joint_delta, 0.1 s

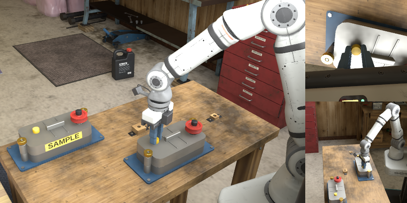R joints -44 17 118 0 44 12, 375 307 90, 0 0 -100, 53 -85 0, 20. Torso joints 491. Base. Camera -397 703 746, 77 -37 -51, -40 -91 6

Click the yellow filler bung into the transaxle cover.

R500512503501489499480 B500500500
